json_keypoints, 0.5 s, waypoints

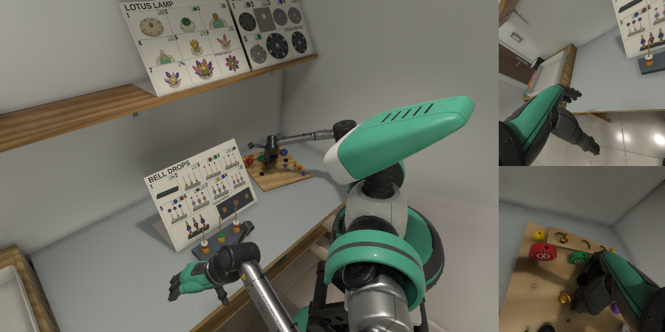R 496 -606 4, 1 0 -100, 26 -97 1, 20, tips 17 22 107, 17 72 107, 7 43 74, -10 40 66, -21 39 60. L 415 299 231, -1 0 -100, -100 0 1, 96, tips 15 12 123, 21 -106 124, 4 -106 125, -13 -107 122, -28 -104 102. Base. Camera 180 654 883, 26 -78 -56, -95 -31 0
{"right": {"points": [494.2, -606.2, 123.8, 490.7, -587.1, 3.7, 501.2, -625.9, 4.0], "thumb": [16.6, 22.2, 106.6], "index": [16.8, 71.8, 107.4], "middle": [6.6, 43.1, 74.3], "ring": [-9.9, 40.0, 65.8], "little": [-21.1, 39.3, 59.5]}, "left": {"points": [415.7, 298.5, 351.3, 356.9, 299.0, 231.7, 472.9, 298.9, 230.9], "thumb": [15.1, 12.0, 123.1], "index": [21.1, -105.7, 124.2], "middle": [4.0, -106.2, 125.3], "ring": [-12.5, -106.9, 121.6], "little": [-28.1, -104.4, 102.2]}, "base": [0.0, 0.0, 0.000]}

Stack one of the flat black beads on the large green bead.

{"right": {"points": [494.8, -605.4, 123.6, 492.4, -590.7, 3.5, 500.5, -620.6, 3.7], "thumb": [17.6, 27.2, 106.6], "index": [17.5, 62.7, 107.9], "middle": [6.6, 43.4, 73.8], "ring": [-10.0, 39.6, 65.6], "little": [-21.6, 39.2, 59.8]}, "left": {"points": [415.8, 298.4, 351.3, 357.0, 298.9, 231.7, 473.0, 298.8, 230.9]}}
